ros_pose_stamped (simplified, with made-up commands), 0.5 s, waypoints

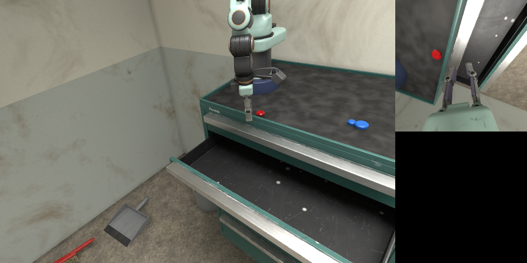R 143 -254 1010, -5 16 -99, 57 -81 -16, 21. Camera 508 -749 1375, -64 53 -55, 70 70 -15
pose: {position: {x: 0.1425, y: -0.2544, z: 1.0103}, orientation: {x: -0.951, y: -0.298, z: 0.001, w: 0.082}}
gripper: {position: 0.0213}

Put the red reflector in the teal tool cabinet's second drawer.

pose: {position: {x: 0.1358, y: -0.2080, z: 1.0092}, orientation: {x: -0.856, y: -0.515, z: -0.017, w: 0.041}}
gripper: {position: 0.0375}
